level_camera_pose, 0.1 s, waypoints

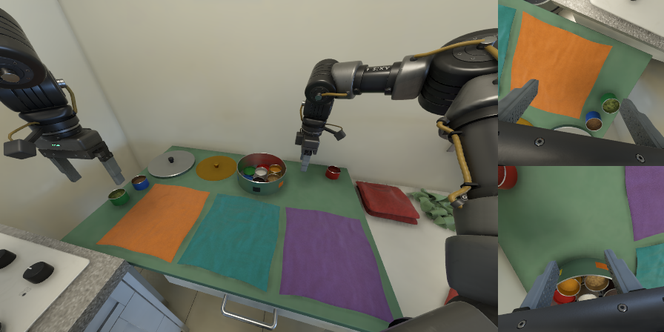R 203 363 499, -1 100 1, -24 1 -97, 62. L -381 274 312, 1 100 0, -100 1 9, 110. Base. Head -14 37. Camera 1334, 0 61 80, 100 0 0
R551591375499600501476501403062 L405568328501600500400501509110 B500500500 E500500

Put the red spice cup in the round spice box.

R559591377498600505447503415062 L405568328500600500400500509110 E503499
